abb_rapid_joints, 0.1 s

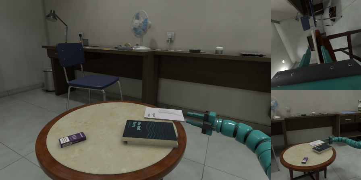R joints 37 20 -2 8 87 -24 2, 858 -338 463, 77 64 -1, 0 0 -100, 36. Torso joints 106. Camera 220 160 852, 91 -28 -30, -28 -96 3
MoveAbsJ [36.6,20.4,-2.0,7.7,87.0,-24.4,2.2], vmax, fine, tool0;
g_MoveTo 35.8;
Set_torso [106.1];

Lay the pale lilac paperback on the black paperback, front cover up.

MoveAbsJ [36.2,20.8,-2.4,7.1,87.1,-24.0,1.0], vmax, fine, tool0;
